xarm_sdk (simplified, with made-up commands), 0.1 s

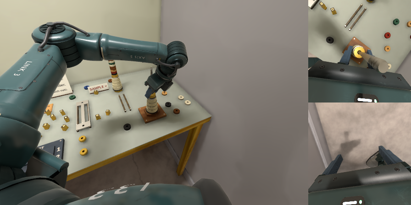R -32 -373 320, -19 -5 -98, -81 58 13, 110. L 501 195 949, 16 44 -88, 95 -33 1, 42. Base. Head 21 42. Camera 107 30 1275, 69 27 -67, 36 -93 0
right.set_servo_cartesian([-31.7, -372.6, 319.6, 172.5, -8.5, -124.6])
right.set_gripper_position(850)
left.set_servo_cartesian([500.7, 194.8, 949.5, 179.6, -27.9, 71.2])
left.set_gripper_position(328)
base.move(0.0, 0.0, 0.0)
head.move(21.4, 42.0)

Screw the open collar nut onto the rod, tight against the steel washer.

right.set_servo_cartesian([-31.8, -372.3, 319.3, 172.4, -8.5, -124.5])
left.set_servo_cartesian([501.7, 195.2, 949.5, 179.6, -27.9, 71.1])
left.set_gripper_position(189)
base.move(-0.2, -0.1, 0.0)
head.move(21.3, 41.9)
